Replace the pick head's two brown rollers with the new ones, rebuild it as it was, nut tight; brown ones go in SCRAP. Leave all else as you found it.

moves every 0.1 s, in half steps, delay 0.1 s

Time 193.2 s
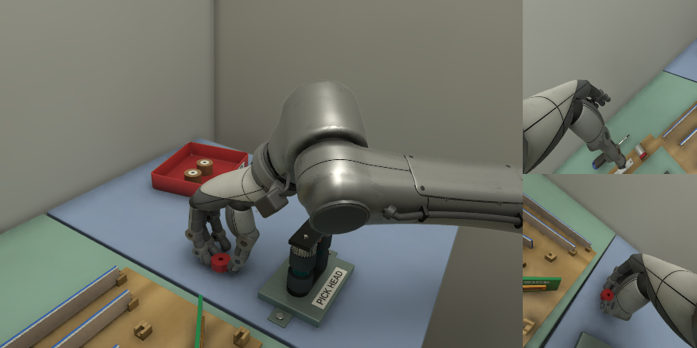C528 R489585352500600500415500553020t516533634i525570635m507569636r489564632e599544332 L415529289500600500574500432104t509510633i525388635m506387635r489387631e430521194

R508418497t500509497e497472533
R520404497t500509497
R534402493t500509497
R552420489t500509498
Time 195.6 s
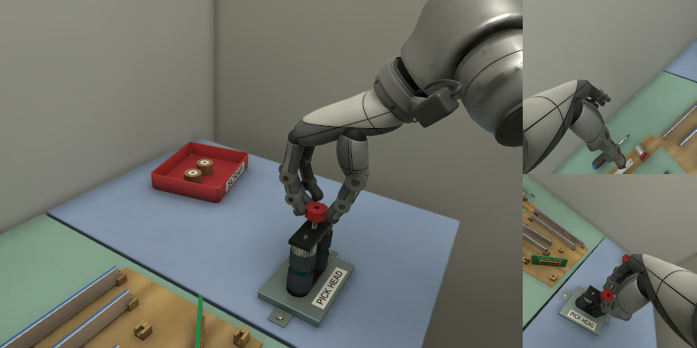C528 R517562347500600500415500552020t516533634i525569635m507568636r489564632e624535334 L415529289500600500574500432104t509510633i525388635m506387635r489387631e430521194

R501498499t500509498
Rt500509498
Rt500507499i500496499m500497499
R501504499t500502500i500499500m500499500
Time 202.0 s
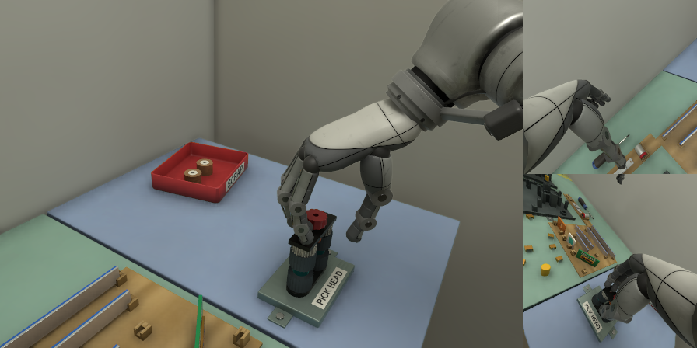C528 R520563343499600499400499505038t514524634i525577636m507581636r489583632e634517343 L415528288500600500574500432104t509510633i525388635m506387635r489387631e430521194

R501502581501502499500r499493499
R477502547m499494498r500499500
R455498504i499495499m500499500
R460496449
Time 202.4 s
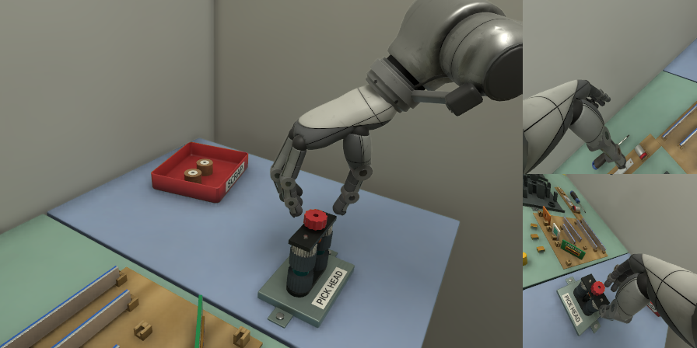C528 R516564353500600499400500505036t514524634i525577636m506576635r489577631e629516347 L416529289500600500574500432104t509510633i525388635m506387635r489387631e430521194

R485496414
R523498417i500501500
R548498449t501505499i500501500
R541498506
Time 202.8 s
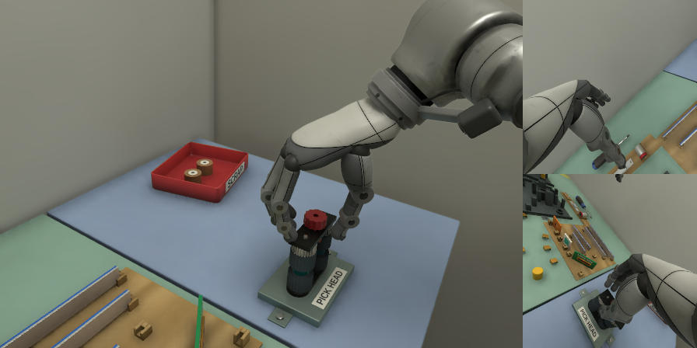C528 R519564338500600500400500506037t514524634i525577635m507577636r489577631e632520342 L415529289500600500574500432104t509510633i525388635m506387635r489387631e430521194

R520500555
R507502580t500499500r499494499
R501502581t500499500r499493499
R477500547m499494498r500499500
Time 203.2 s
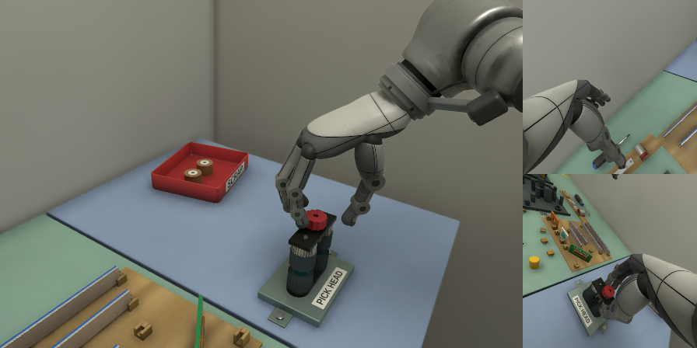C528 R520564351500600500400500505039t514525634i526581636m507578636r489577631e633513345 L415529289500600500574500432104t509510633i525388635m506387635r489387631e430521194

R455498504i499495499m500498499
R460496449i500499500
R485496414m500501500
R523496417
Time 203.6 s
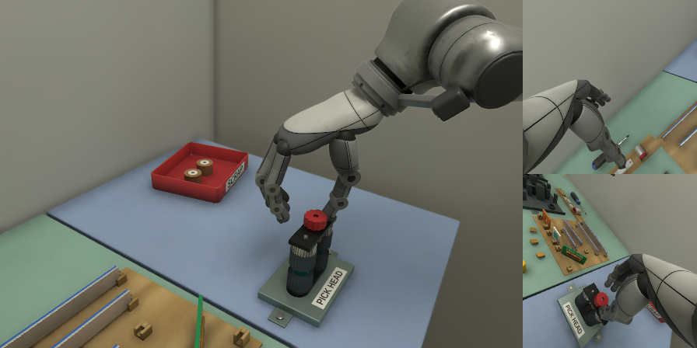C528 R514564345500600500400500506040t514520634i525577635m507576635r489577631e627519345 L415529289500600500574500432104t509510633i525388635m506387635r489387631e430521194

R548498449t501505500
R541500503
R519500553t500501500
R507502580
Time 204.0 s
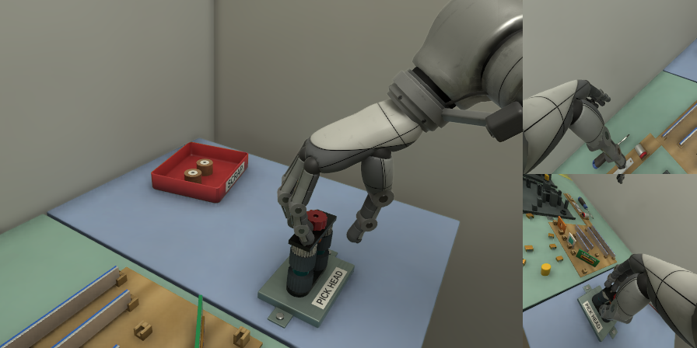C528 R520563343499600500400499505038t514525634i525577635m507581636r489583632e634516344 L415528288500600500574500432104t509510633i525388635m506387635r489387631e430521194

R501502581m499496500r499493499
R477500547m499494499r500499500
R455498504i499495499m500498500
R459496450r500501500
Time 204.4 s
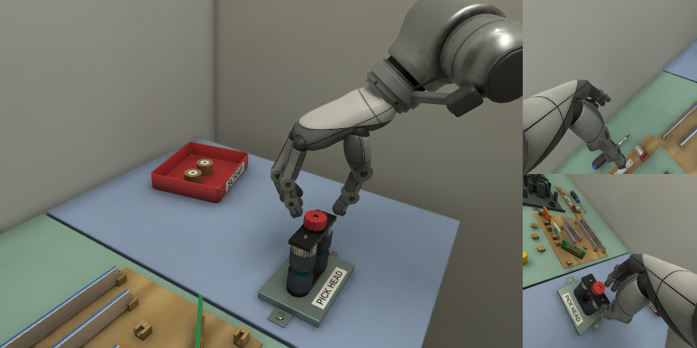C528 R516564353500600499400500506035t514525634i525577635m506576635r489577631e629515347 L416529289500600500574500432104t509510633i525388635m506387635r489387631e430521194

R483496416t500499500
R520496417m500501500
R544498448t501505500i500501501
R538500506e534486493
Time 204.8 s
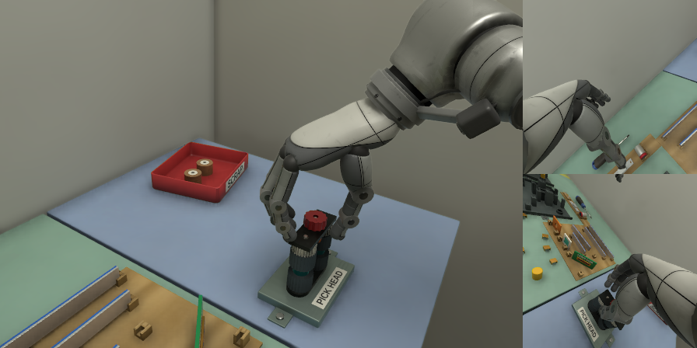C528 R518564338500600500400500506037t514524634i525576635m506577635r489577631e631519343 L415529289500600500574500432104t509510633i525388635m506387635r489387631e430521194

R519500553
R507500578
R501500581m499497500r500496499
R480498547i499498499m499495499r500499500
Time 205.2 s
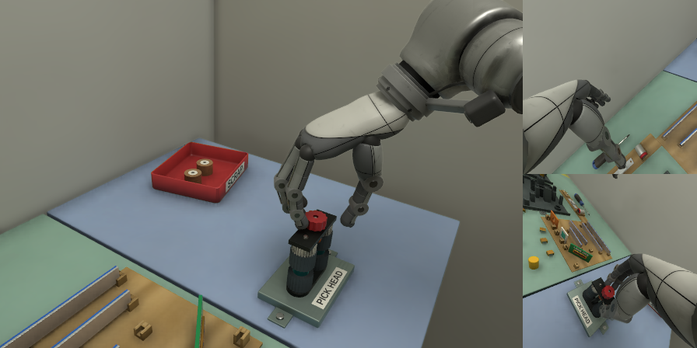C528 R520564351500600500400500505038t514525634i526580636m506578635r489578631e633513346 L415529289500600500574500432104t509510633i525388635m506387635r489387631e430521194

R463498507m500499500
R478498471
R506498456
R515498467
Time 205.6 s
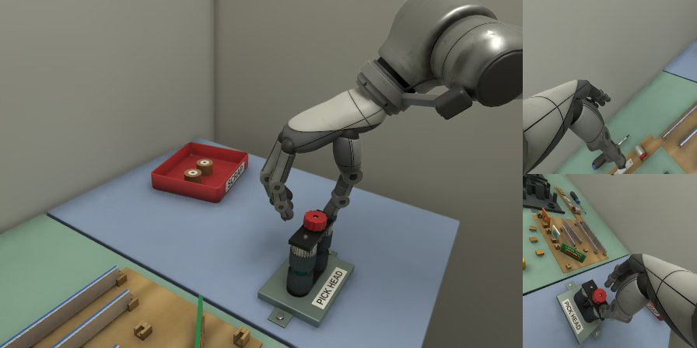C528 R516564349500600500400500506036t514525634i525577635m506577635r489577631e630516346 L415529289500600500574500432104t509510633i525388635m506387635r489387631e430521194

hold
R501498499
hold
hold
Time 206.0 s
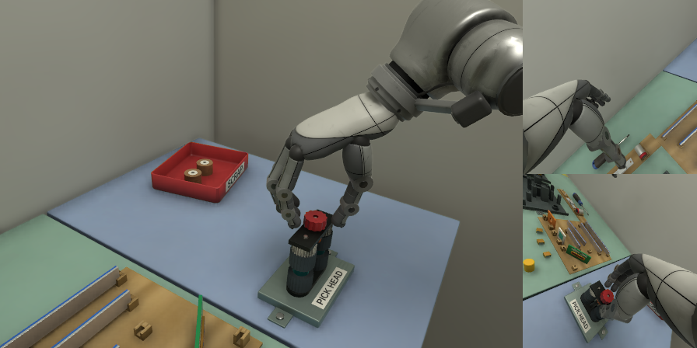C528 R517564347500600500400500506036t514525634i525577635m506577635r489577631e630517345 L415529289500600500574500432104t509510633i525388635m506387635r489387631e430521194

hold
R503498500t501504500i500498500m500496500r500496500
Rt501507500i500494500m500493500r500493500
R501500501t502510500i500491500m500490500r500490500
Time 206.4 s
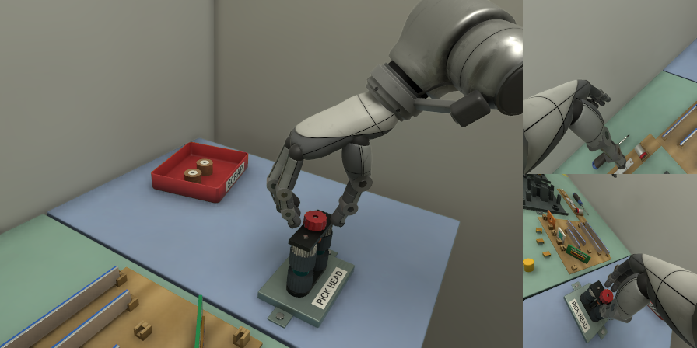C528 R517564348500600500400500506030t515528634i525574635m506573635r489574631e631516345 L415529289500600500574500432104t509510633i525388635m506387635r489387631e430521194

Rt501505500i500490500m500495500r500495500
Rt501504500i500499500m500495500r500495500
R503498497500504500500t502518494i499492497m500496498r500497500
R503498497500524500500t504536484i498482492m500491495
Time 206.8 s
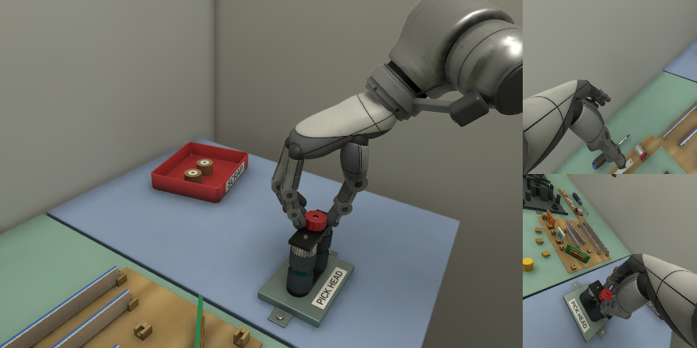C528 R517564348500600500400500507020t516533635i525570635m506568636r489566631e631517345 L415529289500600500574500432104t509510633i525388635m506387635r489387631e430521194

R501498496500544500500t505540480i497477491m500489494
R501498496500550500500t504534484i497480492m500491496
R498496496500548500500t504537482i497476491m499490496
R498496496501548499500t505541478i497472489m499488495
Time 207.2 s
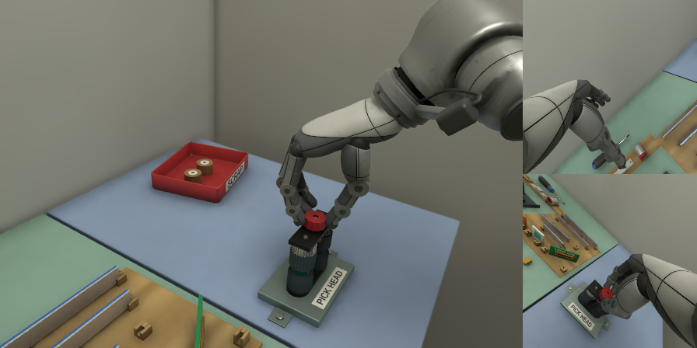C528 R518564348500600499408500539017t516536634i526570635m507567635r489565631e629527339 L416529289500600500574500432104t509510633i525388635m506387635r489387631e430521194

R498496496503548500500t506543476i496472488
R497496494501546501500t505540478i494474489m500491496
R496496493500544500500t504536482i492478491m500495498
R494496495501528499500t504532485i492480492m500495498
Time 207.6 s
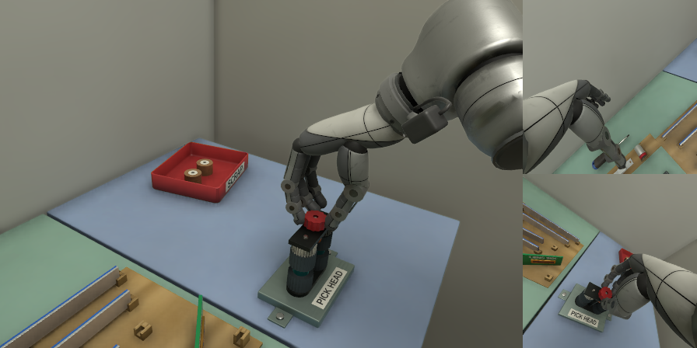C528 R518564348499600500425500566015t516537633i530570635m506565634r489565631e623537332 L416528289500600500574500432104t509510633i525388635m506387635r489387631e430521194

Rt503529487i493481493
R497498500500504500500t503528488i495481493
Rt503528488m501494497
Rt502522492i496485495m501496498
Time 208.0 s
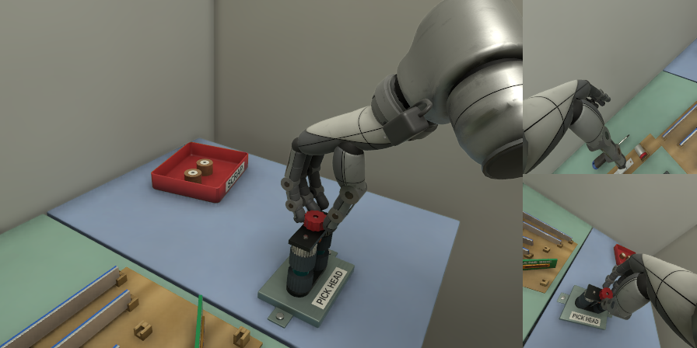C528 R518564348500600500428500570016t516536633i527570635m506566634r489565631e622538332 L416529289500600500574500432104t509510633i525388635m506387635r489387631e430521194

Rt501508498i499495499m500499500
R498498496t500500499i501500500m499501500
Rt500500499i501501500r500501500
Ri500501500m500502500r500502500
Rt500501500i500501500
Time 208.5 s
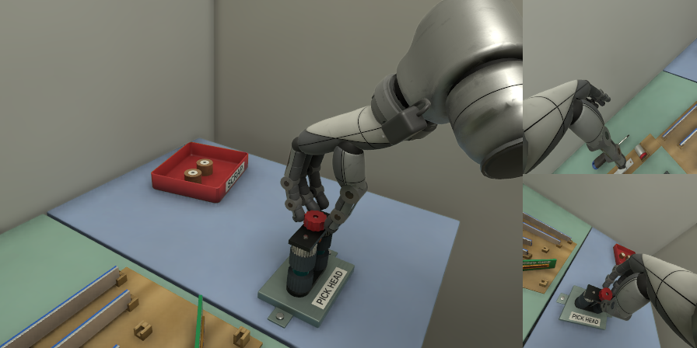C528 R518564348500600500429500570020t516533633i528572635m505567634r489566631e622538332 L415529289500600500574500432104t509510633i525388635m506387635r489387631e430521194

Rt500498500i500503500m500504500r500504500
Rt499493501i499507500m500508501r500509500
Rt498488500i498509500m501513501r500512500
Rt498488500i498511500m501512501r500512500
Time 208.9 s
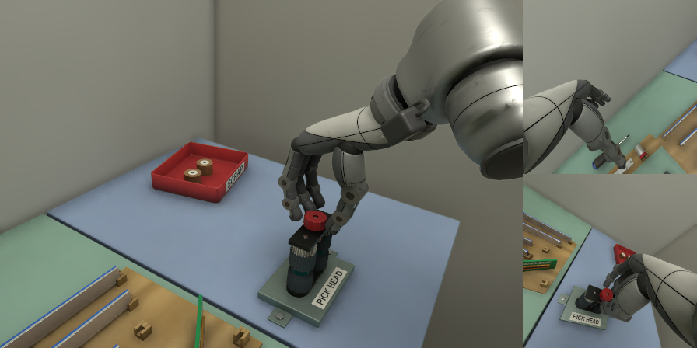C528 R518564347500600500429500570034t515527634i527578635m506575635r489575631e621539332 L415529289500600500574500432104t509510633i525388635m506387635r489387631e430521194

Rt499491500i499508500m501509500r500509500
Ri499504500m500504500
Ri499500500
Ri499498500r500501500
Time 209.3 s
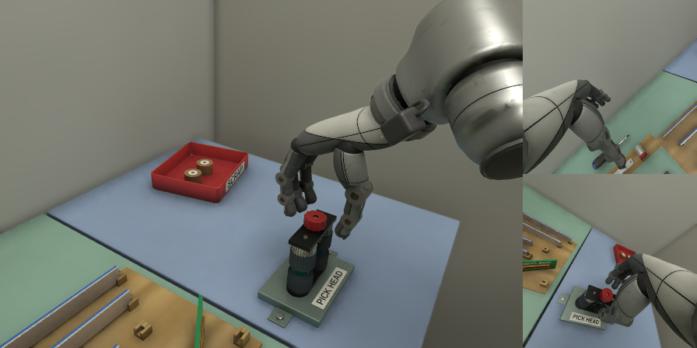C528 R518564347500600500429500570050t513518634i525585635m506584635r489584631e621539332 L415529289500600500574500432104t509510633i525388635m506387635r489387631e430521194

Ri500498500
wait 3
R501496499
R501484499
R501466499
R497440500500494500500
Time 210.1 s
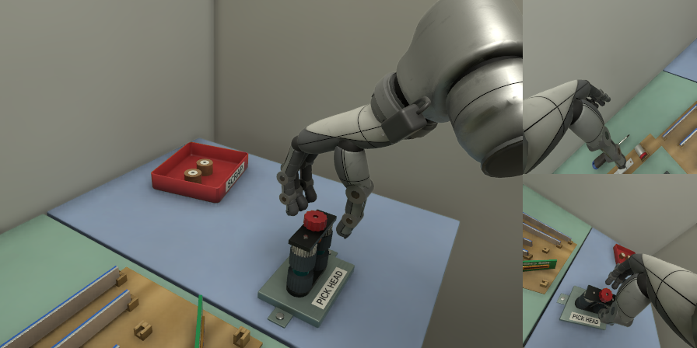C528 R518562347500600500429500570050t513518634i525584635m506584635r489584631e621538333 L415529289500600500574500432104t509510633i525388635m506387635r489387631e430521194

R492422503500488500500
R486426506500480500500
R483438509500474500500
R486456509500476500500
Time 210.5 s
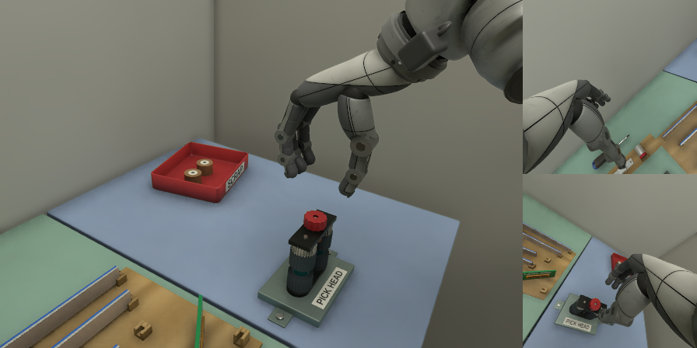C528 R515548349500600500421500562050t513518634i525584635m506584635r489584631e618530342 L415529289500600500574500432104t509510633i525388635m506387635r489387631e430521194

R490472505500482500500
R496486502
hold
hold
